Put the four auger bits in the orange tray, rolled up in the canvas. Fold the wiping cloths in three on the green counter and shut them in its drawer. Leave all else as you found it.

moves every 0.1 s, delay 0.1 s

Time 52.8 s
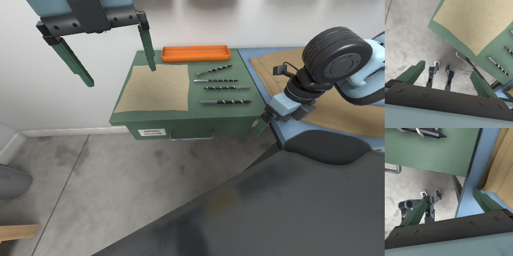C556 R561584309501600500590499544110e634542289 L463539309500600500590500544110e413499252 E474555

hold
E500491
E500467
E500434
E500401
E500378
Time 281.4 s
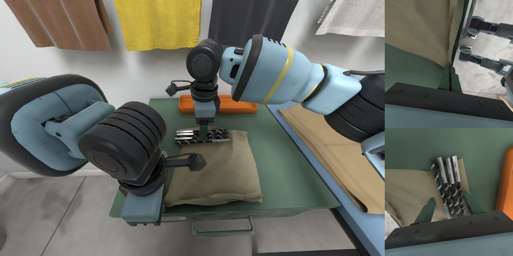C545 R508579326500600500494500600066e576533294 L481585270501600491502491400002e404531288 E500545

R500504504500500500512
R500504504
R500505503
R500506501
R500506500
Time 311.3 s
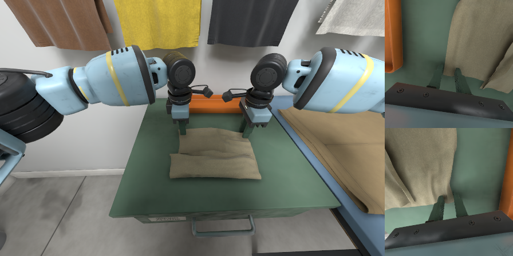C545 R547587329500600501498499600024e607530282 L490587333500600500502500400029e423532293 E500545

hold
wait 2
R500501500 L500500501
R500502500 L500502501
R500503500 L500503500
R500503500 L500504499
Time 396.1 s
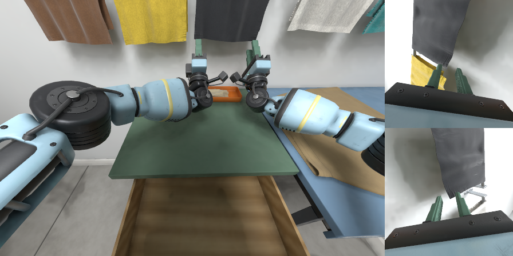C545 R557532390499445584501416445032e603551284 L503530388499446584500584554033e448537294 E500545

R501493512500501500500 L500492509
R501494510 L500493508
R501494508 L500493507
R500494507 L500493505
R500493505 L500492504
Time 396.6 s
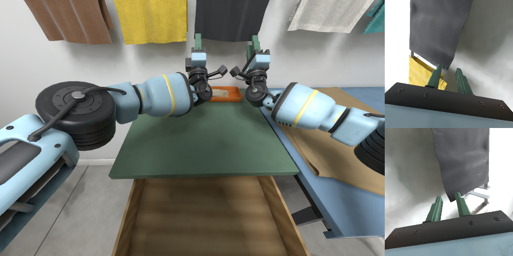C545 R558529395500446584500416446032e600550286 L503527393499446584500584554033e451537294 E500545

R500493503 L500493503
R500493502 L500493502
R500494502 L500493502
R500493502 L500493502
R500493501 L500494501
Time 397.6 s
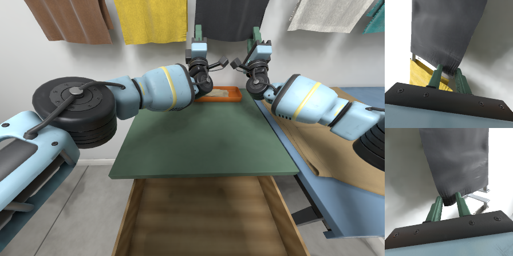C545 R557523397500446584500416446032e599548287 L503521395499446584500584554032e452535293 E500545

hold
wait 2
R500500500500500500490 L500500500500500500490
R500500500500500500490 L500500500500500500490
hold
hold
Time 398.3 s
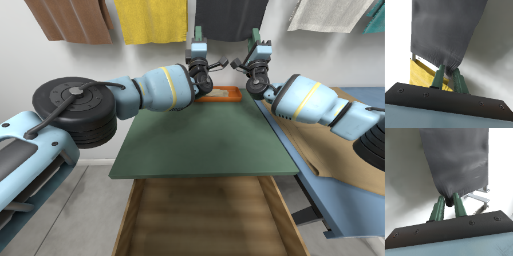C545 R557523397500446584500416446022e599548287 L503521395499446584500584554022e452535293 E500545

R500500500500500500493 L500500500500500500494
hold
hold
hold
R500500500500500500494 L500500500500500500492
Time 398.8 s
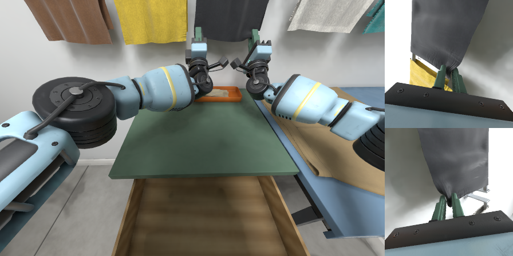C545 R557523397500446584500416446015e599548287 L503521395499446584500584554016e452535293 E500545

L500500500500500500493
hold
hold
R500500500500500500495 L500500500500500500495
hold
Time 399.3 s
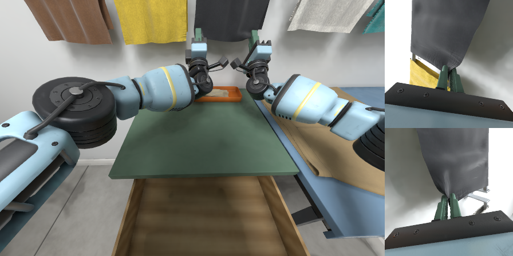C545 R557523397500446584500416446002e599548287 L503521395499446584500584554002e452535293 E500545

hold
hold
hold
hold
hold
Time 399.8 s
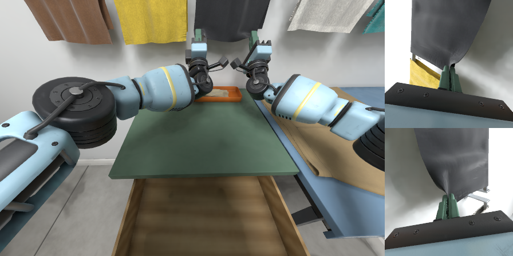C545 R557523397500446584500416446002e599548287 L503521395499446584500584554002e452535293 E500545

hold
hold
hold
hold
hold
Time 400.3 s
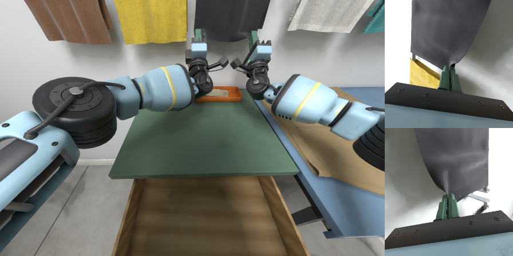C545 R557523397500446584500416446002e599548287 L503521395499446584500584554002e452535293 E500545

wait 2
R501494489e510494495 L500496490
R502489478e519492490 L499492479
R503485472e522492488 L498489472501500501500
R501487472e521494488 L499490472e481482499
R501487473e519494488 L500490474e484482499
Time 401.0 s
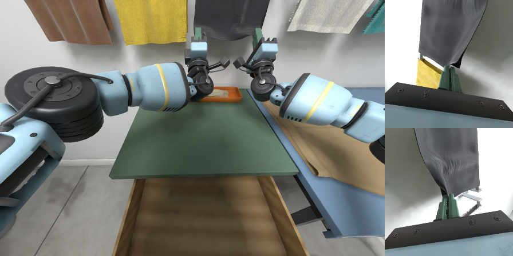C545 R558520390500446584500416446002e605546284 L503519387500446584499584554002e445531294 E500545

R501485472e518494488 L500488473
R501484471e517493488 L500486472
R501484471 L500486471
R501483472501499500500 L500483471
R501483471 L500482471501500500500
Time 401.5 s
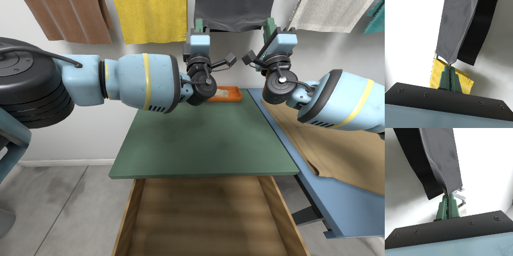C545 R558511373500446584500416446002e616541276 L503511371500445584499584555002e435520292 E500545

R501483471501500500500 L500483471e492483495
R500483471 L500483471e493484495
R500484471501500500500 L500484471501499500500e493486495
R501487472501500500500 L500486472e496487495
R501487472 L501486472502500500500e496487495
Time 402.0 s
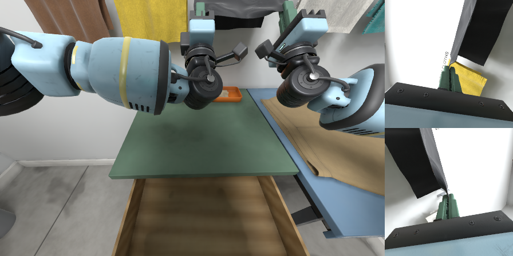C545 R558502357499445583501417445002e623538270 L503502355499445583499583555002e431512290 E500545

R501487472501500500500 L500488472e496488495
R500488472502500500500 L499488472e495494497
R500490473 L500490473501500500500e494502500
R500490474 L500490474502500500500e496503501
R499491474501500500500 L499491474e497503501
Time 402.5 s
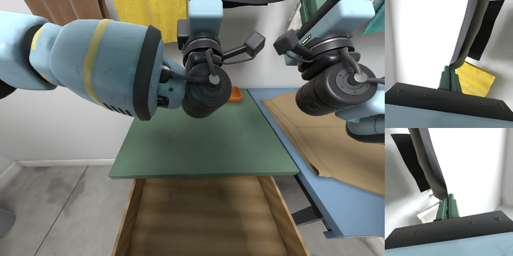C545 R559496342500443582501418443002e627535264 L503496340500443582499582557002e428510288 E500545

R500492475502500500500 L499492475502500499500e497505502
R500494478 L499494478e499503501
R500495480 L499495480e500506502
R499496481 L499496481e499508503
R499496482 L498497482e498505502
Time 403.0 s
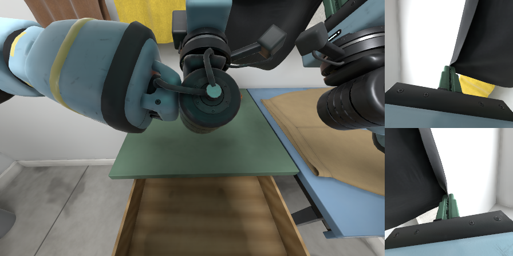C545 R558492330500442581501419442002e630534261 L503493328499442581499581558002e427513289 E500545

R498497483 L498496483501500500500
R499498484 L499497484e501503501
R499498485 L499497485e501511504
R498499487 L498499487e501512504
R498499489 L498499489e501506502
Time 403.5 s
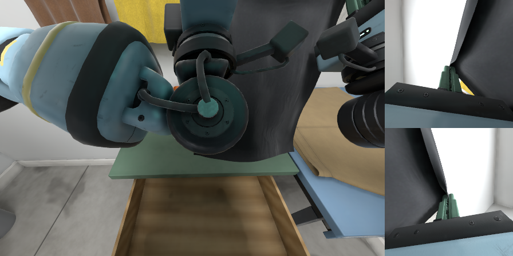C545 R557491321500442581501419442002e631533259 L502491319499441581499581559002e427516291 E500545

R499500493 L498500493e500503501
hold
hold
hold
hold
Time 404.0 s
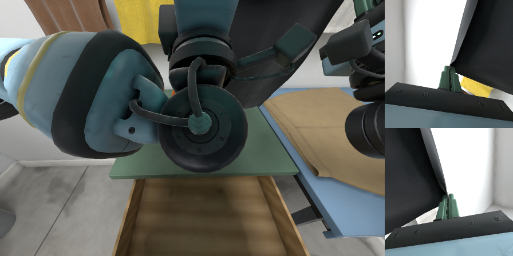C545 R557491319500442581501419442002e631532259 L501491317499441581499581559002e427517291 E500545

hold
hold
hold
hold
hold
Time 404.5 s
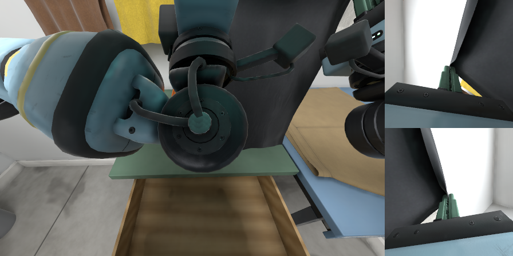C545 R557491319500442581501419442002e631533259 L501491317499441581499581559002e427517291 E500545

hold
hold
hold
hold
hold
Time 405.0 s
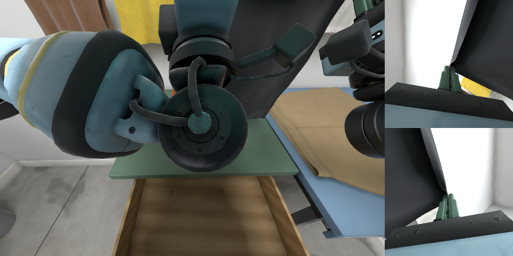C545 R557491319500442581501419442002e631533259 L501491317499441581499581559002e427517291 E500545

hold
hold
hold
hold
hold
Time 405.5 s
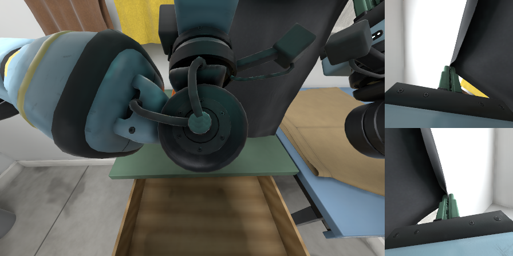C545 R557491319500442581501419442002e631532259 L501491317499441581499581559002e427517291 E500545

hold
hold
hold
hold
hold
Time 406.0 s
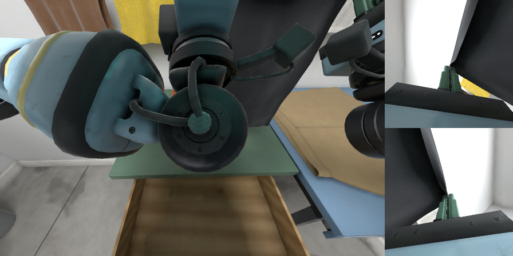C545 R557491319500442581501419442002e631533259 L501491317499441581499581559002e427517291 E500545

hold
hold
hold
hold
hold
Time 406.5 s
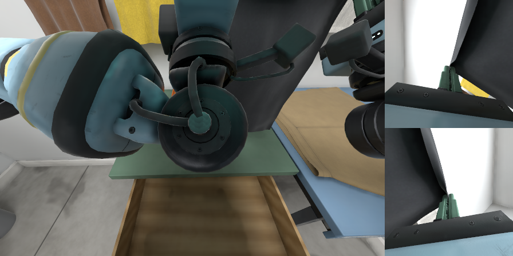C545 R557491319500442581501419442002e631533259 L501491317499441581499581559002e427517291 E500545

hold
hold
hold
hold
hold
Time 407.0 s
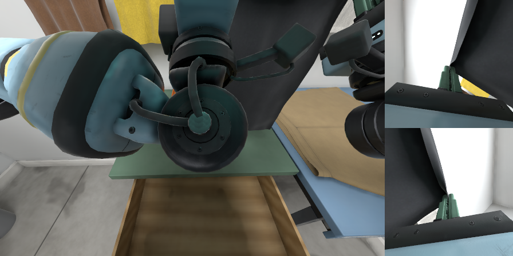C545 R557491319500442581501419442002e631533259 L501491317499441581499581559002e427517291 E500545

hold
hold
hold
hold
hold
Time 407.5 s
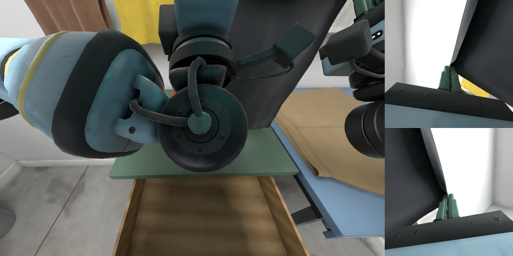C545 R557491319500442581501419442002e631533259 L501491317499441581499581559002e427517291 E500545

hold
hold
hold
hold
hold
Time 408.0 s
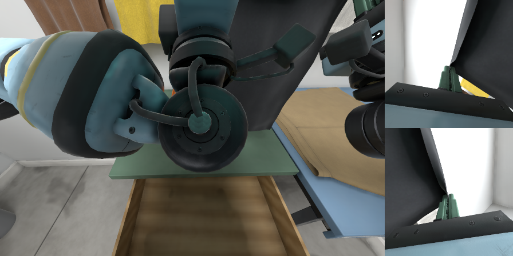C545 R557491319500442581501419442002e631533259 L501491317499441581499581559002e427517291 E500545

R494499505497500500500 L495499505497500500500
R489499510494500499500 L490499510494500500500
R487499512492500499500 L487499513492500500500
R488499512492500500500e489488511 L488500513491500500500
R488499512492500500500e489487511 L489499512491500500500
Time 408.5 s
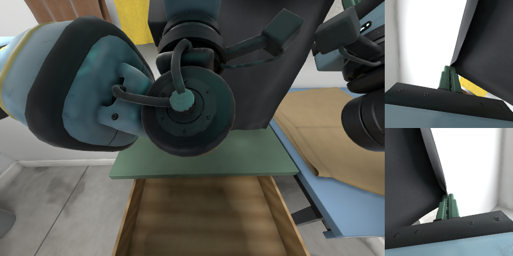C545 R553491323499449586500414449002e627529264 L497491321499449586499586551002e422518290 E500545

R488500513491500499500 L489499512492500500500
R489500513491500499500 L489500513492500500500
R490500513492500500500 L490500513492500500500
R490500514491500500500 L490499514490500500500
R489500514489500500500 L490500514489500500500
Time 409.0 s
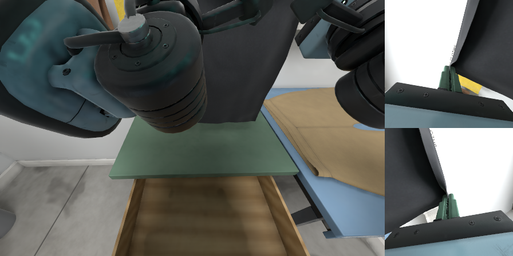C545 R548490329499461592500408461002e622525268 L492491327499461592499592539002e417519290 E500545

R489500514488500500500 L490500515488500500500
R490501515488500499500 L490500515488500500500
R490501515488500499500e489487505 L491501515489500500500e492497498
R490501516488500500500 L491501516489500500500e493497497
R490501515488500500500 L490500516488500500500e495496497
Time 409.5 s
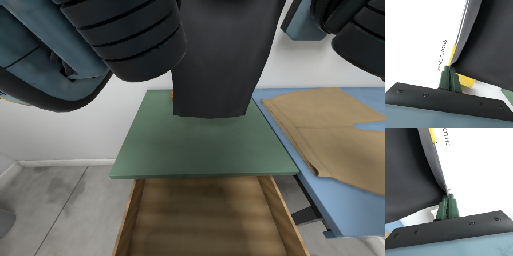C545 R542490338499483599500401483002e614517273 L486491336499483599500599517002e412518288 E500545

R491502515488499500500 L491500515488500500500
R492501514488499500500 L492501514488500500500
R492501514488500499500 L492501514488500500500
R492501513488500499500 L492501513489500500500
R492501512489500500500 L493501512489500500500
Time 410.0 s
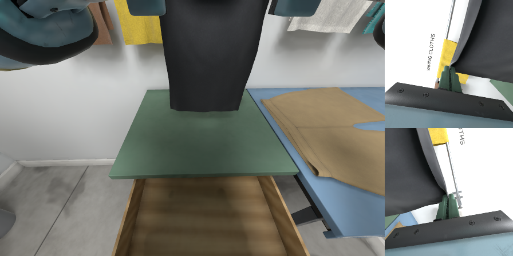C545 R537491346499506600499400506002e607512277 L481491344499506600500600494002e411517287 E500545

R493501511490500500500 L494501511489500500500
R494502511490500500500 L494501511490500500500
R494502511490500500500 L494501511491500500500
R493502510490500500500 L494502511491500500500
R494502510491500499500 L494502510491500500500
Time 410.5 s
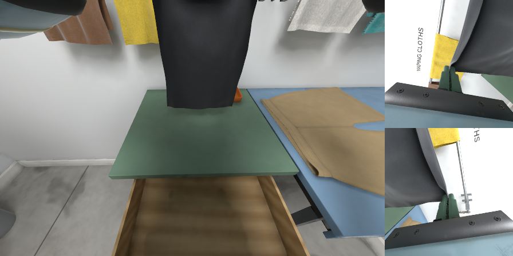C545 R534492351499523597500403523002e601510279 L478492349499523597500597477002e412515287 E500545

R494502509491500499500 L494501509491500500500
R495502508491500500500 L495501508491500500500
R496501506491500500500e488491501 L496501507491500500500
R497501505491500500500 L498501505491500500500
R498500503491500500500 L499501503491500500500
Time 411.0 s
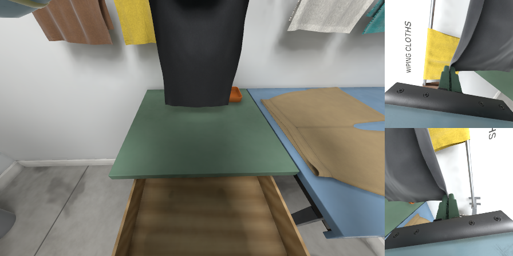C545 R531492356499541591499409541002e593505281 L475492354499541591500591459002e415513287 E500545

R499500501494500500500 L499501501494500500500
hold
hold
hold
hold
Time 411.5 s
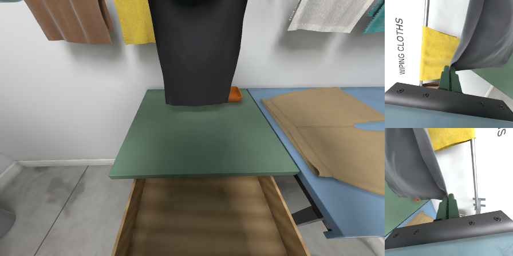C545 R531492357499547588500412547002e591504281 L475493355499547588500588453002e416512287 E500545

hold
hold
hold
hold
hold
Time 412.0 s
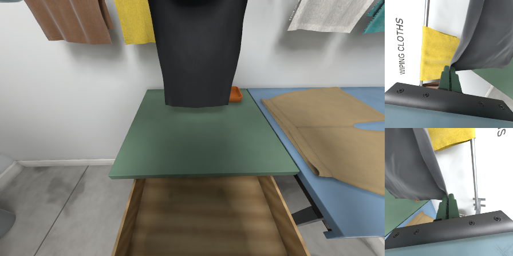C545 R531492357499547588500412547002e591504281 L475493355499547588500588453002e416512287 E500545

hold
hold
hold
hold
hold
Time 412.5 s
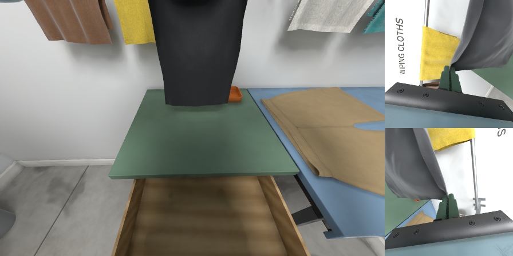C545 R531492357499547588500412547002e591504281 L475493355499547588500588453002e416512287 E500545

hold
hold
hold
hold
hold
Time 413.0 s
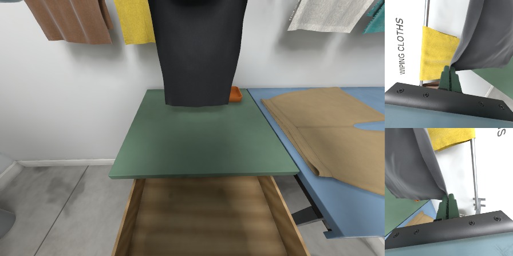C545 R531492357499547588500412547002e591504281 L475493355499547588500588453002e416512287 E500545

hold
hold
R501503506498500500500 L498502506498500500500
R503507511497500500500 L497505512497500500500e501499500
R503509513497500500500 L497508513497500500500
R503509510497500500500 L497509510497500500500
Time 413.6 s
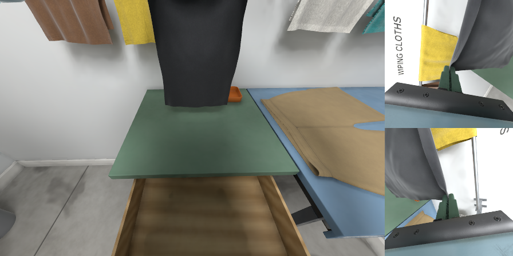C545 R531494360499549587500413549002e590505282 L474494358499549587500587451002e417512287 E500545

R502510506497500500500 L497510507497501500500
R502511503496500500500 L498510504497501500500
R502511500496500500500 L498512500496500500500
R501512497496500500500 L499513497495499500500
R501513494495500500500 L500513495495499500500
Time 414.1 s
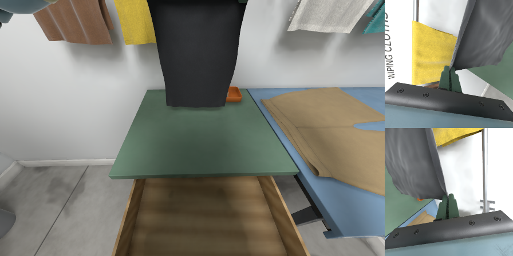C545 R532499362499554584499416554002e590507283 L473499360500554584500584446002e416514288 E500545

R501514492495500499500 L500514493495500500500
R501515490495500499500 L499516490495500500500
R501517487494500500500 L499517487494500500500
R502517483493500500500 L499517483493500500500
R502516481493501500500 L499517481493500500500
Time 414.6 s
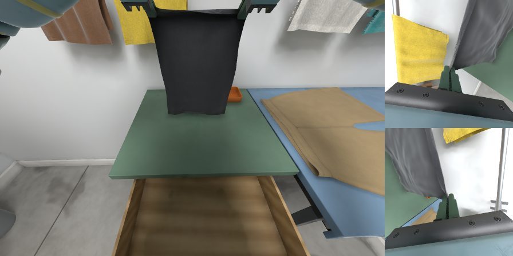C545 R532508356499562578499422562002e593510284 L474508355500562578500578438002e414518288 E500545

R501517480493501500500e507501497 L499517480493499500500e491499497
R501518480493500499500 L499517480493499500500e488493494
R502518480493500499500 L499517480493500501500e487492493
R502517481493501500500 L499518481493500501500e490492494
R502518481493501500500 L499518481493500500500e490493494
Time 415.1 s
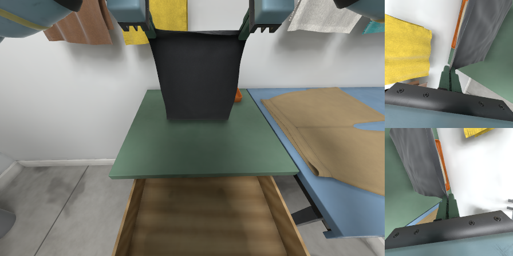C545 R532518346499571570499430571002e596512283 L474517344500571570500570429002e409516286 E500545

R502518481494500499500 L499518481493500500500e490494494
R502518481494500499500 L499518481493499500500e492498496
R502518481493500500500 L499518481493499500500e493497496
R502518481493501500500 L499519481493500501500e492496495
R502519481493501500500 L499519481493500501500e492498496
